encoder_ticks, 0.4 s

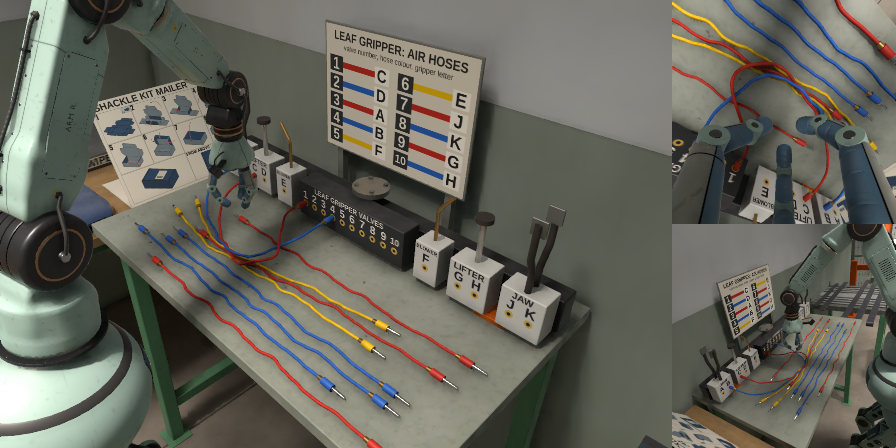R joints -15 15 116 -3 42 -78, 405 108 141, 2 0 -100, -9 100 0, 30, tips 0 -23 146, 20 12 147, -20 12 147. Torso joints 290. Base. Camera -171 -789 752, 59 60 -54, 71 -70 0
1878,2219,3366,2011,2521,1164,30,0,-23,146,20,12,147,-20,12,147,290,0,0,2048

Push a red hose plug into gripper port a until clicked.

1875,2227,3357,2010,2525,1167,30,0,-23,146,20,12,146,-20,12,147,290,10,9,2048
